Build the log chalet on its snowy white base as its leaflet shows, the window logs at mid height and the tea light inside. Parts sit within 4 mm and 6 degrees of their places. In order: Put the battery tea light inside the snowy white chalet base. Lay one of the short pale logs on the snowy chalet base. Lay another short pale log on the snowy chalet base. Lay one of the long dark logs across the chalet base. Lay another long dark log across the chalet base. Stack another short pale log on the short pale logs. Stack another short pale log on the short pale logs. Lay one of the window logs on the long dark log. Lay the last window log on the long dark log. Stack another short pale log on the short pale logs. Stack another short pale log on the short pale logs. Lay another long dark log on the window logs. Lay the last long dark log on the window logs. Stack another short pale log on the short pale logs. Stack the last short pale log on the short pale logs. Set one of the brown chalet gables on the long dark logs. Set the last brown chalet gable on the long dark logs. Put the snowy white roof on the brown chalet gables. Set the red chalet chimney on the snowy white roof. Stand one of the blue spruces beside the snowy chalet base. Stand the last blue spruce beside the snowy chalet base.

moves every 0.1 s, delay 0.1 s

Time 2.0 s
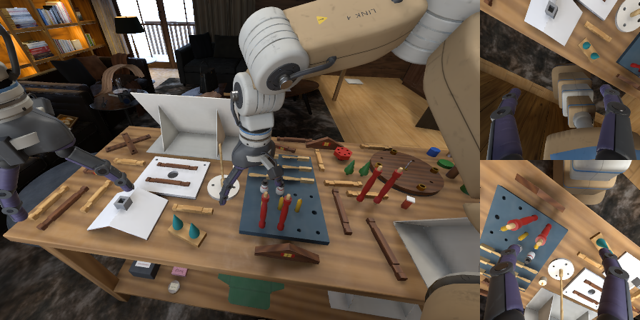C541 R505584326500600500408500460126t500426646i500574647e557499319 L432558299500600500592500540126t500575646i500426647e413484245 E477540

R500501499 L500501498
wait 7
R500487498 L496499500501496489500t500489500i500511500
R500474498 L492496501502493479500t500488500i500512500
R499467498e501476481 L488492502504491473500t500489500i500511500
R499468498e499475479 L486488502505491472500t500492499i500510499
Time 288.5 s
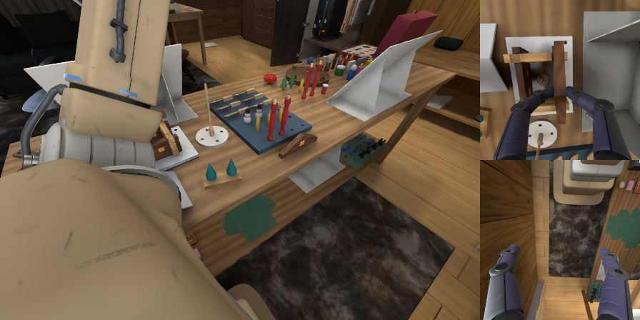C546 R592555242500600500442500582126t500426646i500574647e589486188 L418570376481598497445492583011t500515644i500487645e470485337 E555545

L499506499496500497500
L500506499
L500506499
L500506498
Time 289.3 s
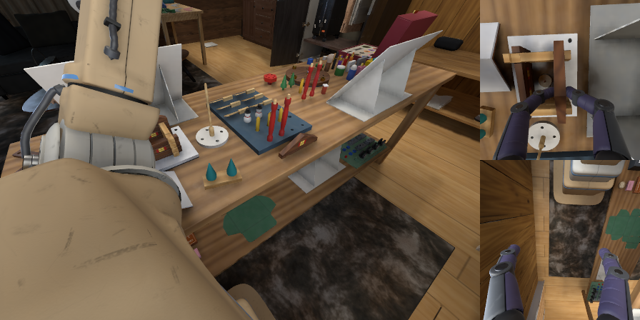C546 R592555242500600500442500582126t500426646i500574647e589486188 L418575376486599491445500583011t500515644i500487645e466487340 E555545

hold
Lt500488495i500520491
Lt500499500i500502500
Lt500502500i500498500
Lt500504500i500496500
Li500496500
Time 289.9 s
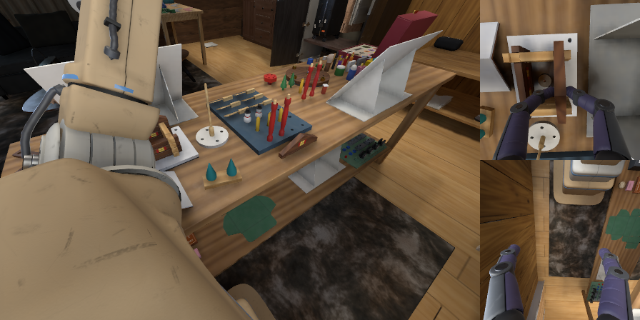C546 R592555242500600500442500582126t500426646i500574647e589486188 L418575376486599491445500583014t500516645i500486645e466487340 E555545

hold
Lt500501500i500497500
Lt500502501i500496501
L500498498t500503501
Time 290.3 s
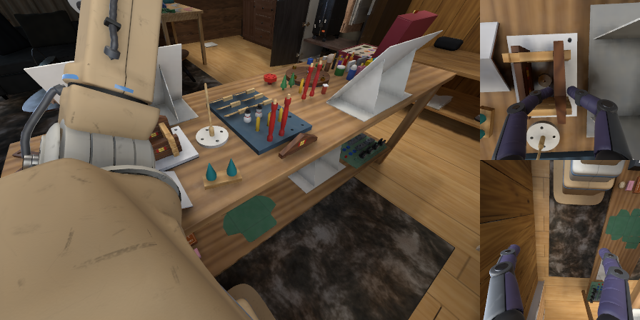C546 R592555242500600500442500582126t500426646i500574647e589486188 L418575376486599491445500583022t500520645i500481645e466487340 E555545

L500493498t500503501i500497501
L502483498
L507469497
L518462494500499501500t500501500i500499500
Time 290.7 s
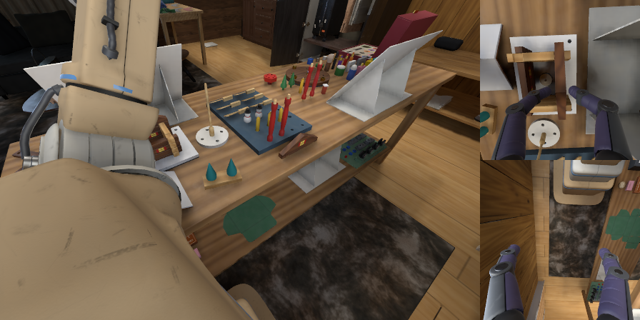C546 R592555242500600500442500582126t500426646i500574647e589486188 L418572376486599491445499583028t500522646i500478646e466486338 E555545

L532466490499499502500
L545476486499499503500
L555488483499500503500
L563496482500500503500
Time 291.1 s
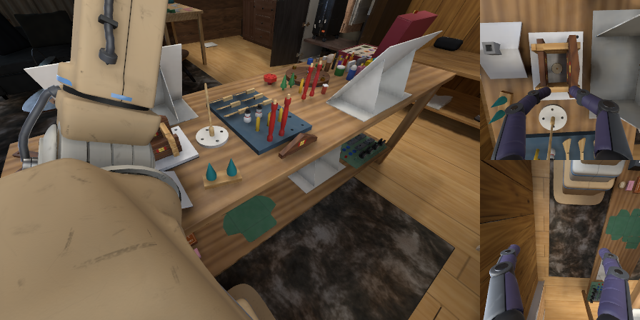C546 R592555242500600500442500582126t500426646i500574647e589486188 L433557372482598491444497583029t500523646i500477646e475479328 E555545

L565500481499499504500
L566501480499499504500
L565501481499499503500
L565501481500499503500e514497471
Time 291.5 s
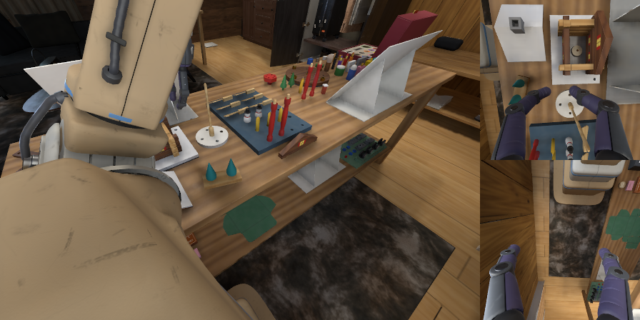C546 R591555242500600500442500582126t500426646i500574647e588485188 L459557365476597491444494583029t500523646i500477646e492479315 E555545

L566501481500499503500
L566501481500499503500
L565501482499500503500
L564501482499499503500
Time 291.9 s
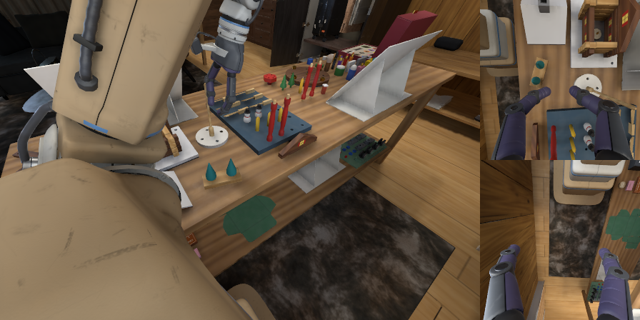C546 R591555242500600500442500582126t500426646i500574647e588485188 L486557358470595491443490582029t500523646i500477646e498479305 E555545

L561501483500499502500e503505510
L553500485500499501500e504508516
L538501488499500501500e502507519
L523501493e497504517
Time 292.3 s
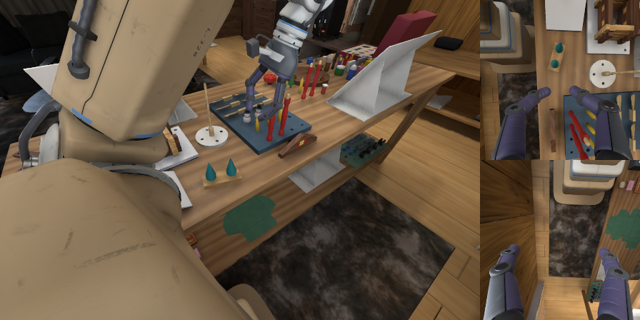C546 R591555242500600500442500582126t500426646i500574647e588485188 L510556352465593491444487582029t500523646i500477646e500481306 E555545

L509502497
hold
hold
hold
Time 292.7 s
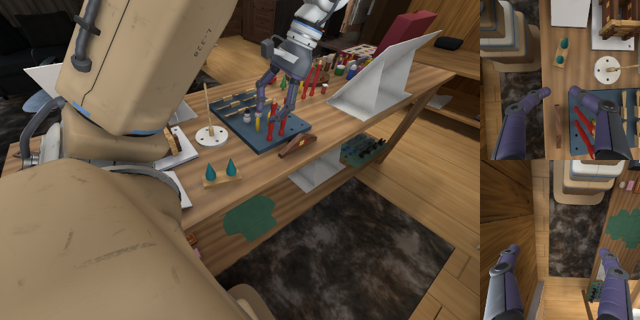C546 R591555242500600500442500582126t500426646i500574647e588485188 L514556351466593490444488582029t500523646i500477646e500482309 E555545

L499501499
hold
L498502499
hold
L498502499
hold
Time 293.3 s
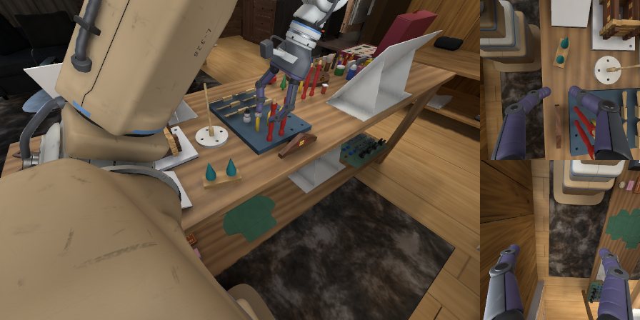C546 R591555242500600500442500582126t500426646i500574647e588485188 L514557351466593489443489582029t500523646i500477646e500482309 E555545

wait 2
B503500500
B510500500
B519500499
B527500499
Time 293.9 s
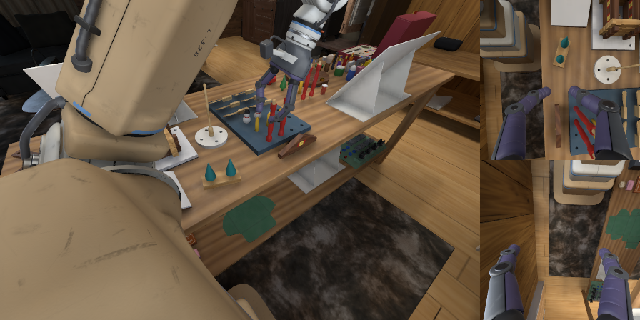C546 R591554242500600500442500582126t500426646i500574647e589486188 L514556351466594490443489582029t500523646i500477646e501482309 E555545

B533501499
B539501499
B542501498
B543500498
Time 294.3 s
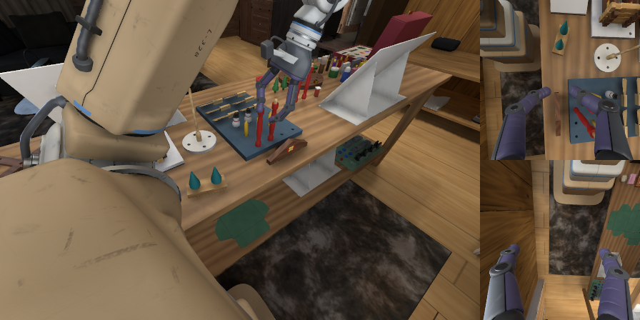C546 R592555242500600500442500582126t500426646i500574647e588486188 L514557351466593489443489582029t500523646i500477646e501482309 E555545

B543500498
B541501498
B537501499
B532501499
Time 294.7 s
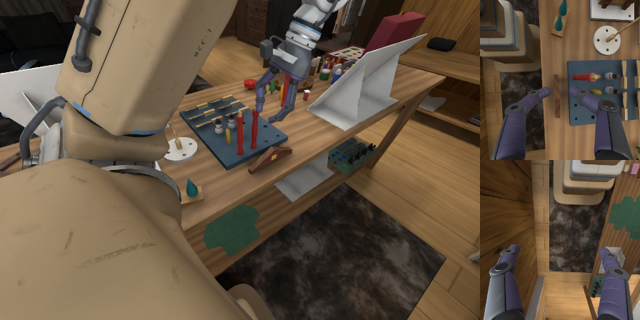C546 R591555242500600500442500582126t500426646i500574647e588485188 L513557351466593489443489582029t500523646i500477646e500482309 E555545

B525500499
B517500499
B508500500
hold
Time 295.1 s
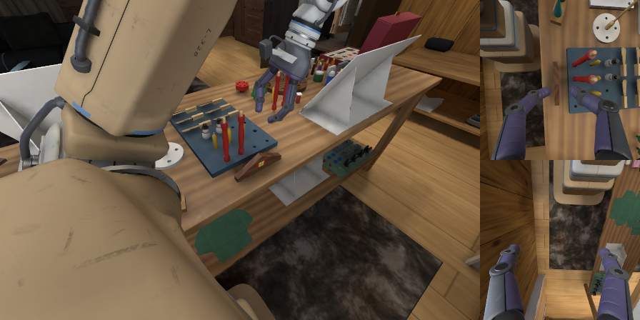C546 R591555242500600500442500582126t500426646i500574647e587485187 L513557351466593489443489582029t500523646i500477646e500482308 E555545

hold
L498509499
L498520500e513511502
L498535500
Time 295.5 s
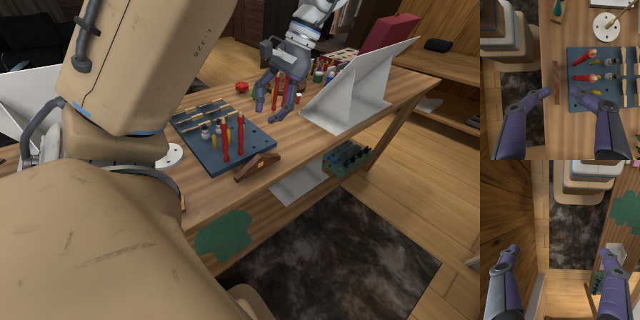C546 R591554242500600500442500582126t500426646i500574647e588485188 L513557351466594490443489582029t500523646i500477646e501483309 E555545

L497546499
L497549499501499500500
L497546499e517520500
L497534499e509512501
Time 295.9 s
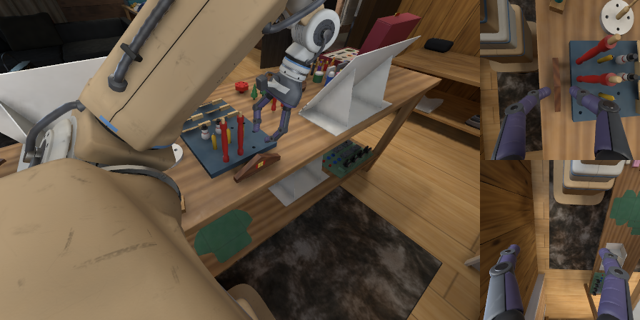C546 R591555242500600500442500582126t500426646i500574647e588485188 L513574351466593489443489581029t500523646i500477646e511492307 E555545

L496521498501500500500e504505501
L497509499e501501501
Le499500501
hold
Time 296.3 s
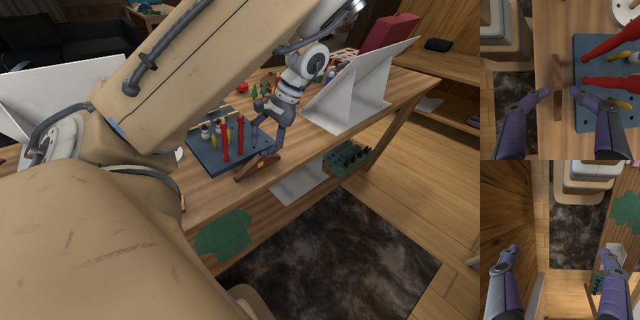C546 R591555242500600500442500582126t500426646i500574647e588485188 L512584351466593490443488581029t500523646i500477646e514495307 E555545

hold
hold
L499501499
hold
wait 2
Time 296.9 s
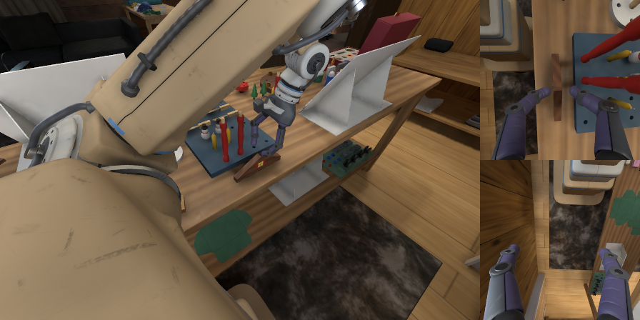C546 R591554242500600500442500582126t500426646i500574647e588485188 L512584351466593490443488581029t500523646i500477646e514495307 E555545

hold
L500501500
hold
L500501499
hold
L499500499
L499501499
L499507499
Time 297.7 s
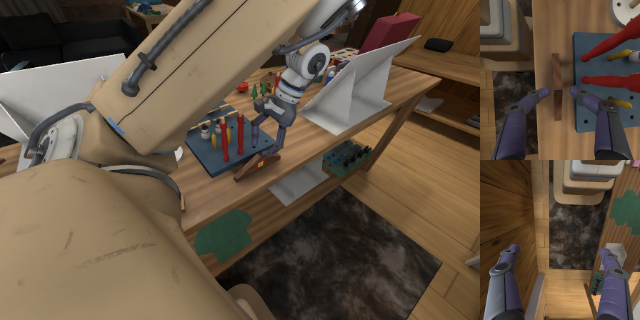C546 R591554242500600500442500582126t500426646i500574647e588485188 L512584351466593490443488581029t500523646i500477646e514495307 E555545

L499514499
L500520499
L500523499e504509508
L500519499e502506507
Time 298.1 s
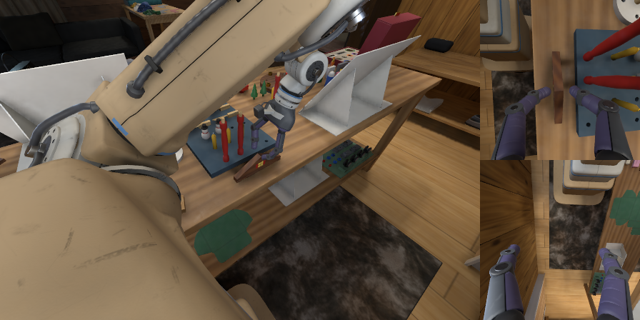C546 R591554242500600500442500582126t500426646i500574647e588485188 L512588351466593490443488581029t500523646i500477646e516498308 E555545

L499513499500500500500
hold
hold
hold
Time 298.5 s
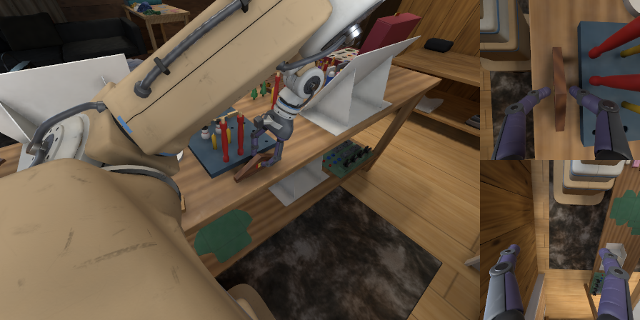C546 R591555242500600500442500582126t500426646i500574647e588485188 L512594351465593489443488581029t500523646i500477646e517500310 E555545

Lt500495500i500505500
L499501500t500498500i500504499
Lt500490497i500516495
Lt500496500i500504500
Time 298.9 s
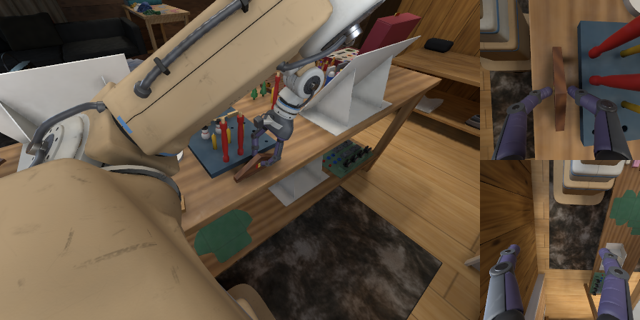C546 R591555242500600500442500582126t500426646i500574647e588485188 L512594351465593490443488581023t500520646i500481646e517500310 E555545

Lt500497501i500502501
Lt500497499i500505499
Lt500487494i500521490
Lt500478488i500533480
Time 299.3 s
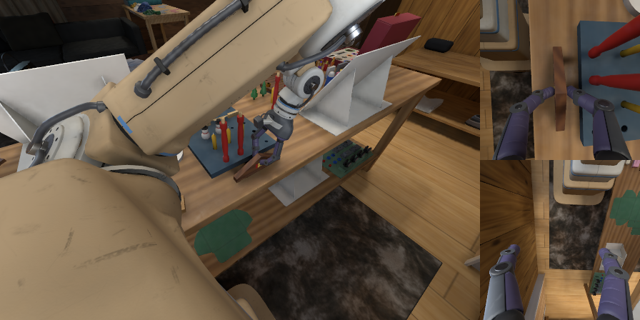C546 R591555242500600500442500582126t500426646i500574647e588485188 L512594351465593490443488581015t500517645i500485646e517500310 E555545

L499500499i500532481
L499496499t500477489i500533481
L499489499
L499476499
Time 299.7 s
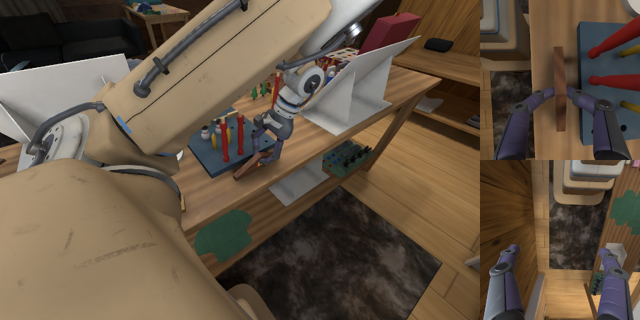C546 R591555242500600500442500582126t500426646i500574647e588485188 L512593351465593490443488581012t500515644i500487645e517500309 E555545

L499463499
L500450499
L499444499
L499442499e474474504
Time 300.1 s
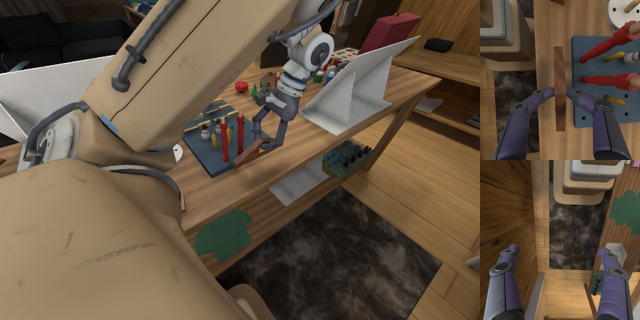C546 R591555242500600500442500582126t500426646i500574647e588485188 L512576351466593490443488581011t500515644i500487645e512492307 E555545

L499448500e475481511
L498460500
L498474500
L498488499
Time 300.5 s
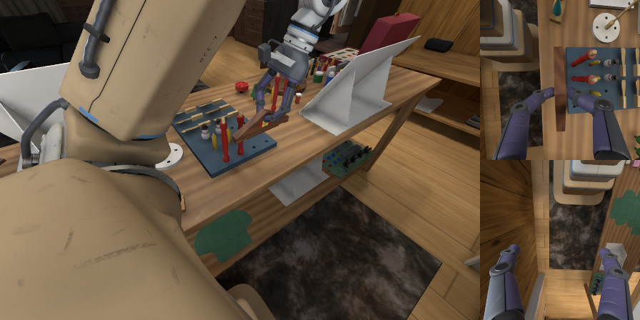C546 R591555242500600500442500582126t500426646i500574647e588485188 L512556351466593490443487581011t500515644i500487645e503483308 E555545

hold
hold
hold
hold
hold
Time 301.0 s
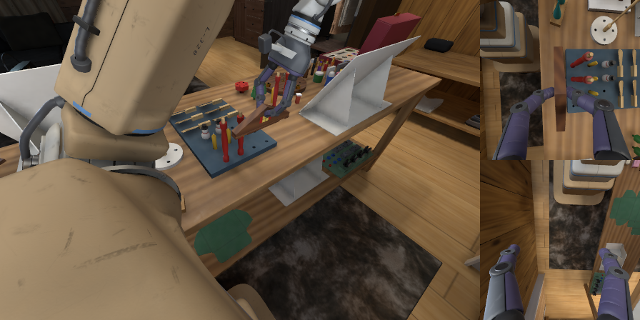C546 R591555242500600500442500582126t500426646i500574647e588485188 L512554351465593490443488581011t500515644i500487645e500482309 E555545

L498502498
hold
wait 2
B498500500
B492500500
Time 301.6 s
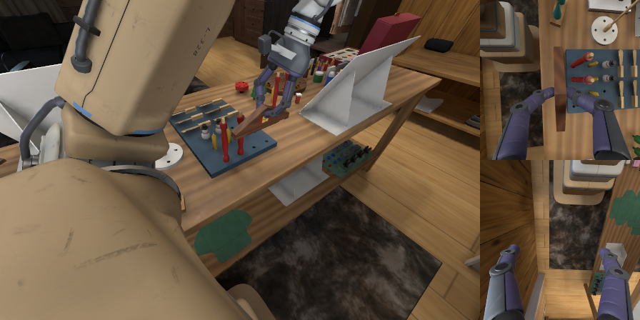C546 R591555242500600500442500582126t500426646i500574647e588485188 L512555351465593490443488581011t500515644i500487645e500482309 E555545

B483500500
B472500500
Li500534480 B462500500
B454501500
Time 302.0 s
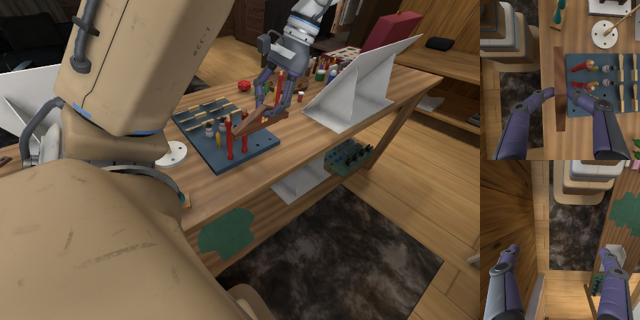C546 R591555242500600500442500582126t500426646i500574647e587485187 L512555351465593489442488581011t500515644i500487645e499481308 E555545

B446501500
B439500500
B434500500
B430501500
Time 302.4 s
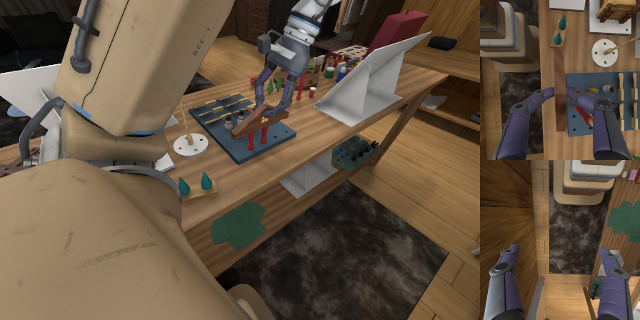C546 R591555242500600500442500582126t500426646i500574647e588485187 L512555351465593489443488581011t500515644i500487645e500482308 E555545

B428501500
B426501500
B426501500
B428500499
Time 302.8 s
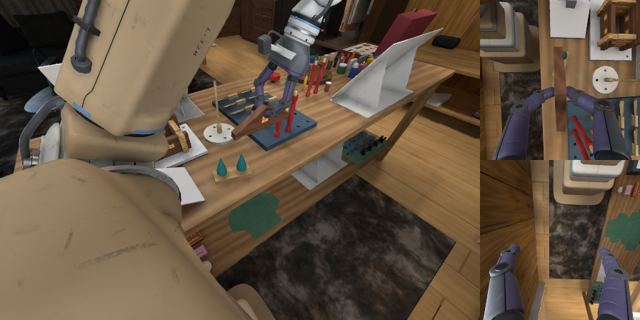C546 R591555242500600500442500582126t500426646i500574647e588485188 L512555351465593489443488581011t500515644i500487645e500482309 E555545

B432500499
B436500500
B441501500
B449501500
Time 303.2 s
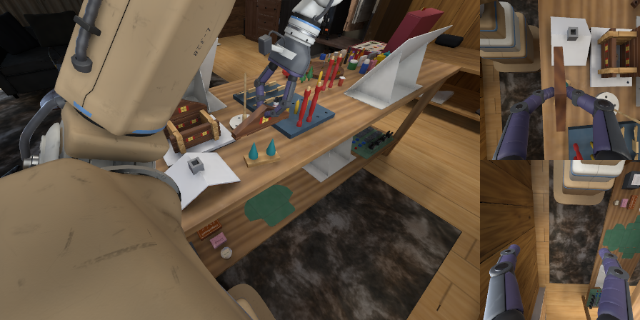C546 R591555242500600500442500582126t500426646i500574647e588486188 L512555351465593490443488581011t500515644i500487645e500482309 E555545

L500502500 B456500500
B466500500
B474500500
B485500500
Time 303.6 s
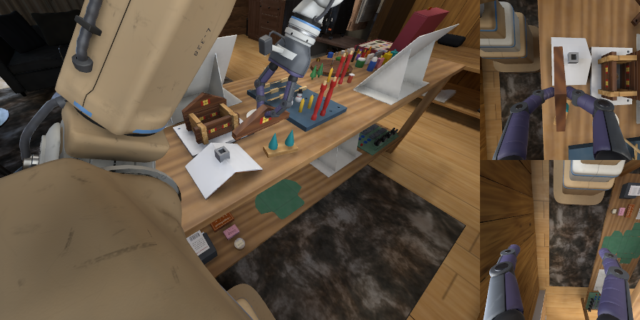C546 R592555242500600500442500582126t500426646i500574647e589486189 L513555351465593490443488581011t500515644i500487645e501482310 E555545

hold
hold
hold
hold
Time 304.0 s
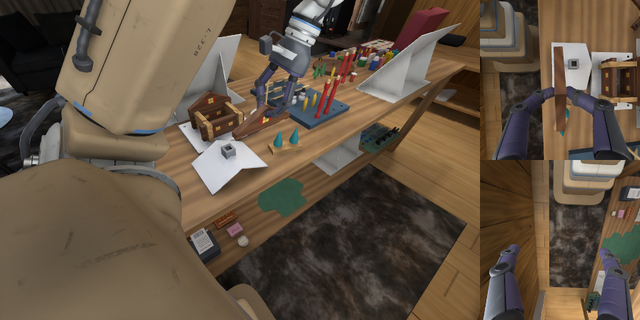C546 R592555242500600500442500582126t500426646i500574647e588486188 L513555351465593489443488581011t500515644i500487645e500482310 E555545

hold
hold
hold
L493503506
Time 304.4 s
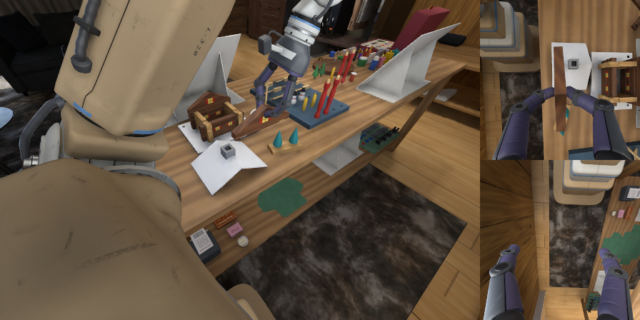C546 R591555242500600500442500582126t500426646i500574647e588485188 L512555351466593490443488581011t500515644i500487645e500482309 E555545

L487505515
L477509529499500499500
L470512540498501499500
L464514549498501499500
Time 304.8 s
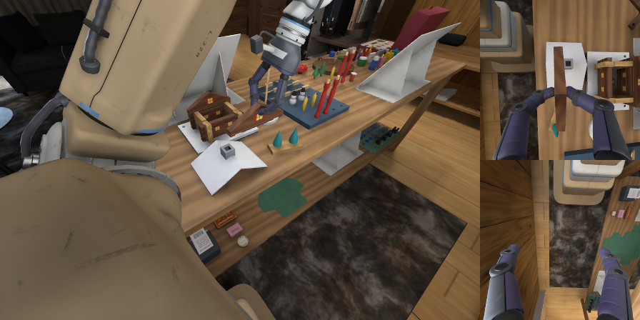C546 R591555242500600500442500582126t500426646i500574647e588485188 L508556357466593489442489581011t500515644i500487645e500483313 E555545

L463515551499501499500
L461516552499501498500
L462516550
L467517544500501499500
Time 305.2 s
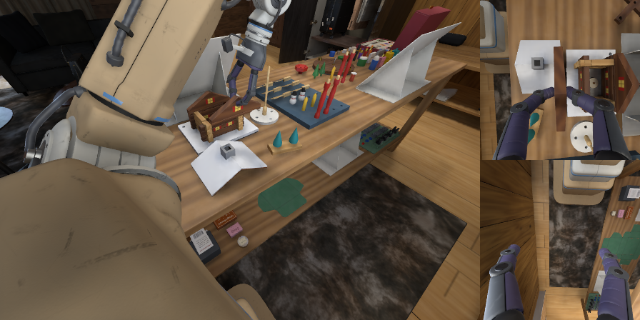C546 R591555242500600500442500582126t500426646i500574647e588485188 L493562378468594486443493582011t500515644i500487645e493490330 E555545

L475517533
L486515519
L494511507501501500500
L498506501t500479490i500534479
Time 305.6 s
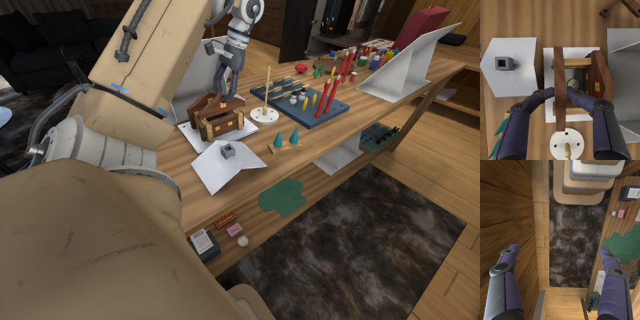C546 R591554242500600500442500582126t500426646i500574647e588485187 L483569392469594485443494582011t500515644i500487645e485498343 E555545

hold
hold
hold
hold
hold
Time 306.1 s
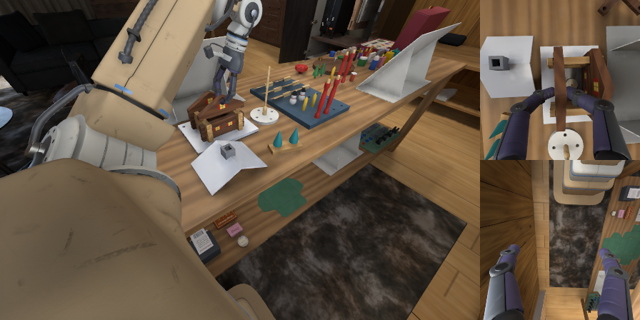C546 R591555242500600500442500582126t500426646i500574647e588485187 L482570393468594486444494583011t500515644i500487645e485499344 E555545

L499500497
L500499496
hold
hold
L499501498
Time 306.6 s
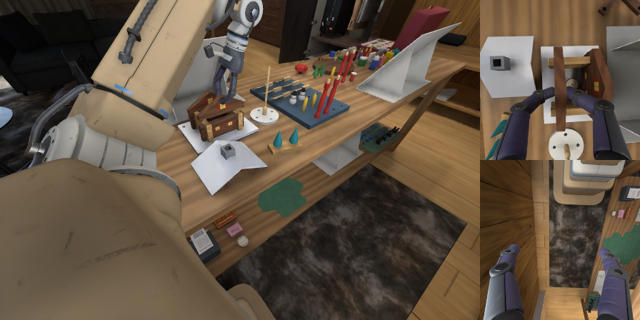C546 R591555242500600500442500582126t500426646i500574647e588485187 L482570393468594486444494583011t500515644i500487645e486499343 E555545

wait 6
L499501497500499500500
L498503497500498500500
L497505497
L498505498
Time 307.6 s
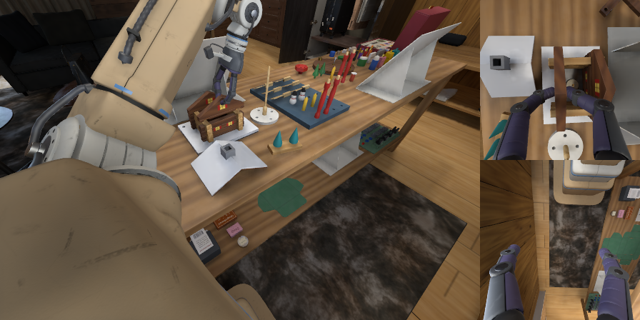C546 R591555242500600500442500582126t500426646i500574647e588485187 L482570393469594485443494582011t500515644i500487645e485499343 E555545

L499505498
L500505498501499499500
L499505498
L499505498
